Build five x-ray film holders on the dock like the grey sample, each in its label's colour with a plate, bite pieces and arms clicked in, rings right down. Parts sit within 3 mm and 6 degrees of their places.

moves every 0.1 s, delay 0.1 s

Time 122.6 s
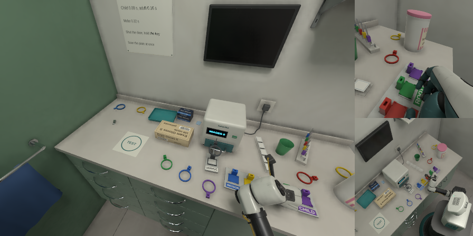C540 R605650315514590542598494480025t516519606i516575608m506543574r490540566l479539560e575632223

R509499528494472505500
R509500529494470504500
R509500529494470504500
R510500529495470504500
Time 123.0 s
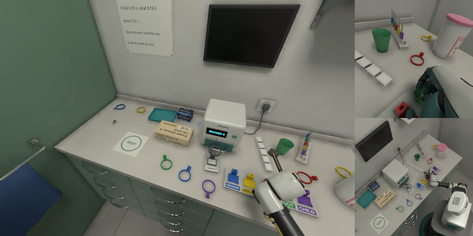C540 R608650326492593536598500521025t516519606i516575608m506543574r490540566l479539560e597619225

R510500528496470505500
R510501527497469505500
R511502526499469505500
R512502523502470504500
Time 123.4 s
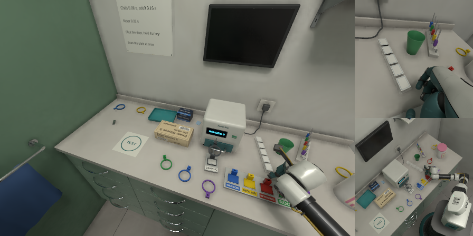C540 R611652337473594522579509560025t516519606i516575608m506543574r490540566l479539560e612603231

R512502520504470503500
R512502517505471502500
R512502514506473502500
R510501511506476502500
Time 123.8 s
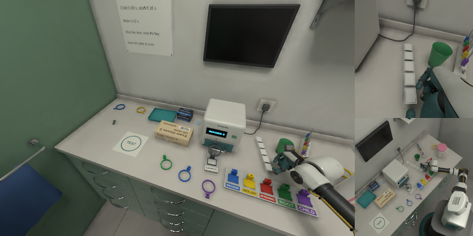C540 R616653344461591512547508588025t516519606i516575608m506543574r490540566l479539560e615599237

R508500509507480501500
R505502506506485500500
R503505504504489500500
R500505502502494500500
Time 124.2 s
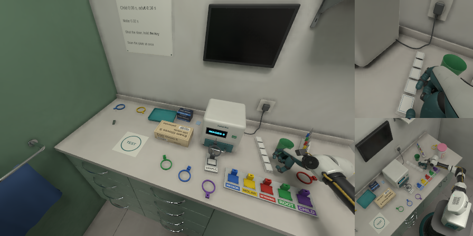C540 R620654348457590509522501598025t516519606i516575608m506543574r490540566l479539560e614600243

R499502500
R499499499501500500500
hold
hold
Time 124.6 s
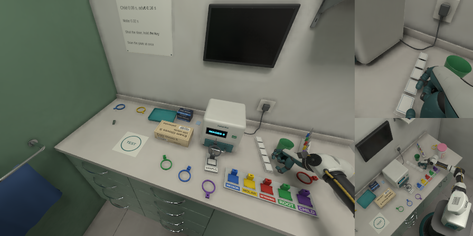C540 R620656348456590509519499598025t516519606i516575608m506543574r490540566l479539560e613600243

hold
R498500500
R493505500
R488510500500501499500
R490513500
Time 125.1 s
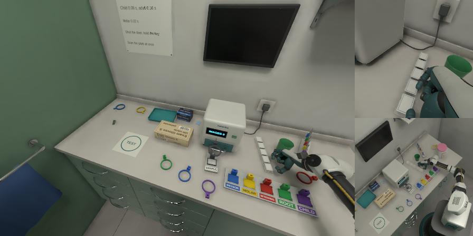C540 R618657348457590509519499598025t516519606i516575608m506543574r490540566l479539560e612602243

R494514500
R498511500
R499508500
R499505500
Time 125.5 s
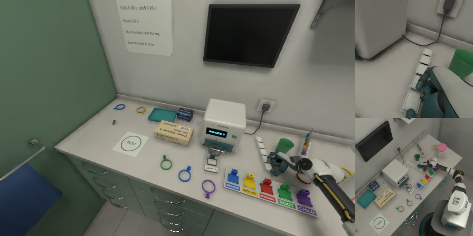C540 R617663348457590509520499598025t516519606i516575608m506543574r490540566l479539560e609606244

R498503499
hold
R499499499
hold
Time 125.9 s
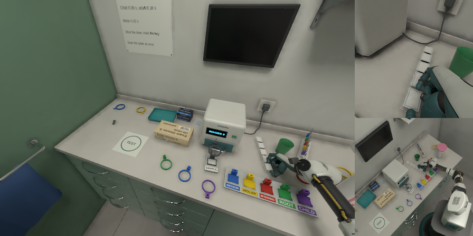C540 R617665348457590509520499598025t516519606i516575608m506543574r490540566l479539560e608607244

hold
hold
Rt501505500i501495500
hold
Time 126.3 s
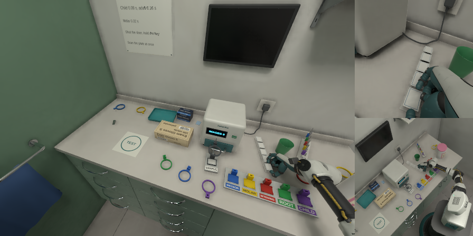C540 R617665348457590509520499598025t516519606i516575608m506543574r490540566l479539560e608607244

Ri500495500
Rt499499500i500498499
Rt499501499i500496498m500500498r500500498l500500498
Rm500500497r500500497
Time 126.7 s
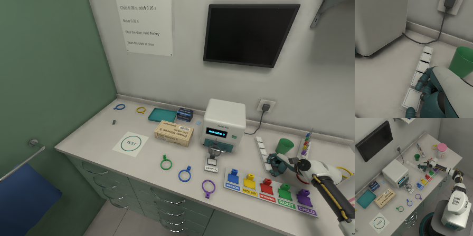C540 R617665348457590509520499598022t517521607i517572608m506543574r490540566l479539560e608607244

R499497500t501504499m500500497r500500497l501500497
R498493500m500500497r500500497
R498490500t500503499i501496499m500500497r500500497l500500498
R499488499m500500497l500500498
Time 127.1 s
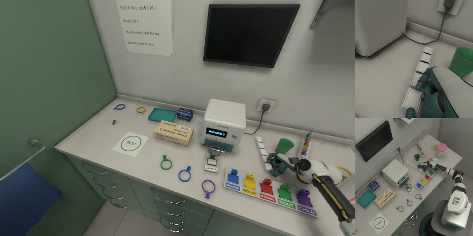C540 R617664348457590509520499598022t517521607i517572608m506543571r490540563l479539557e609606244

R499490500
R499494500m500501498r500501498l500501498
hold
hold
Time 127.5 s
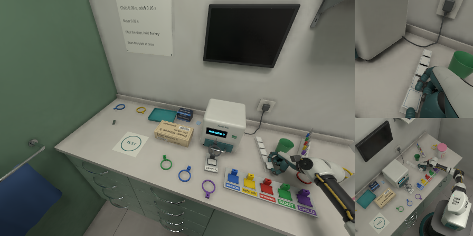C540 R617661348457590509520499598022t517521607i517572608m507544567r490540560l479540554e610605243

hold
R500492497499503500500
R501487494498507499500
R503486489495514498500
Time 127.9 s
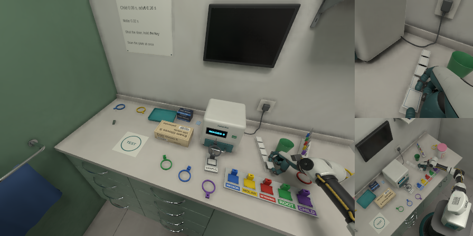C540 R617658347458590510524501597022t517521607i517572608m506544567r490541559l479540554e612602241

R504487486493520499500
R503488485493524499500
R500488485494526498500
R498489484496527497500
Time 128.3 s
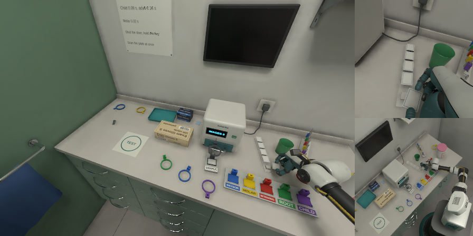C540 R619655342463592513550508586022t517521607i517572608m506544567r490541559l479540554e616597235

R496490482497528496500
R494491478499530495500
R494492475502530494500
R494494469504530494500
